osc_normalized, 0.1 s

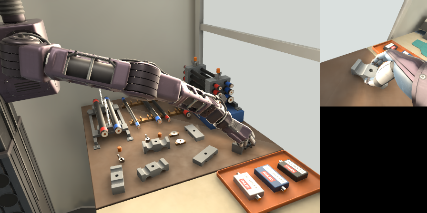R 685 -286 25, 39 22 -89, 49 -87 -1, 31, tips 13 13 104, 20 57 105, 5 57 105, -8 34 51, -18 33 46. Base. Camera 202 -859 529, 28 85 -44, 94 -34 -7

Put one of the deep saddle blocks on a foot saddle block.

[-0.009, 0.007, 0.055, -0.011, -0.008, 0.016, 0.60, 0.000, 0.000, 0.000, 0.000, 0.000, 0.000, 0.000, 0.000, 0.000, 0.000, 0.000, 0.000, 0.000, 0.000, 0.000, 0.000, 0.000, 0.000]
